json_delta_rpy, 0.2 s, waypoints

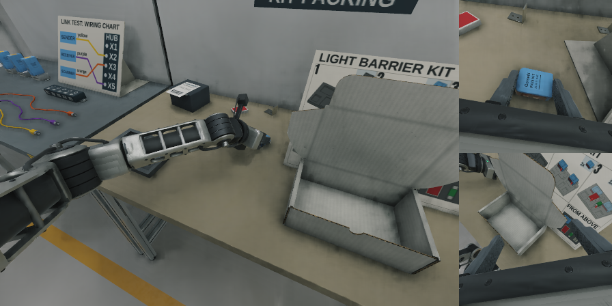R 318 -330 271, 66 34 -67, 61 -76 21, 110. L 624 11 25, 71 -43 -55, -52 -86 0, 55. Base. Head 10 42. Camera 122 14 396, 73 13 -67, 17 -98 0

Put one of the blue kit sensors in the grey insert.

{"left": {"position": {"x": -0.1, "y": 0.5, "z": 20.5}, "rotation": {"roll": 0.0, "pitch": 0.1, "yaw": 0.1}, "grip": 0.41}}
